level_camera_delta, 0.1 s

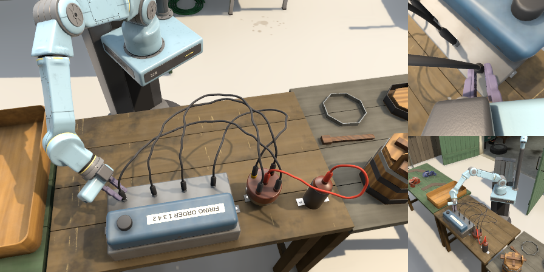R -226 811 388, 66 69 -31, -43 1 -90, 14. Base. Camera 923, 0 82 58, 100 0 0

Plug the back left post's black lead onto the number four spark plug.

R500500500500500500516 B500500500
